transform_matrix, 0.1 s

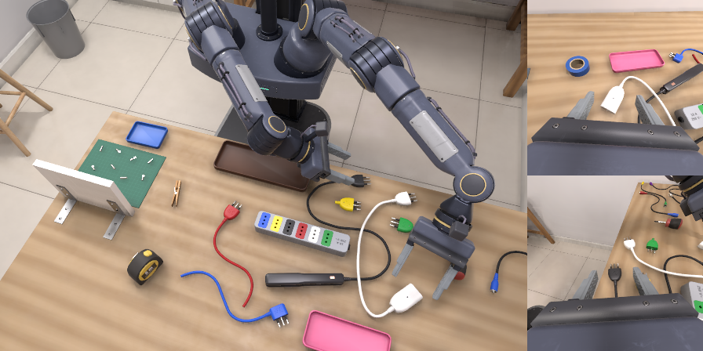R 458 395 71, -28 77 -57, 93 37 5, 64. L 667 603 67, 75 -15 -65, -20 -98 0, 75. Camera 990 441 891, -46 -23 -86, -38 93 -5
right matrix: -0.252 0.927 -0.277 0.458 0.518 0.371 0.771 0.395 0.817 0.050 -0.574 0.071; gripper: 0.064
left matrix: 0.633 -0.201 0.748 0.667 -0.129 -0.980 -0.154 0.603 0.764 0.001 -0.646 0.067; gripper: 0.075

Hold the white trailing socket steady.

left matrix: 0.633 -0.201 0.748 0.674 -0.129 -0.980 -0.154 0.602 0.764 0.001 -0.646 0.050
